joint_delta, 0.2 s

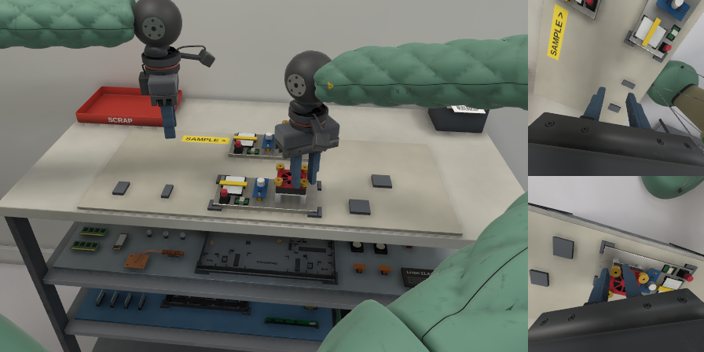R joints 121 46 -121 118 -75 74 27, 679 -193 75, 0 0 -100, -60 80 0, 24. L joints 106 39 -96 111 103 -89 3, 701 88 141, 0 0 -100, -93 -36 0, 38. Torso joints 482. Camera -11 -280 569, 79 19 -58, 24 -97 1

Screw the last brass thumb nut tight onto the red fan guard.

R483508522501490514219500
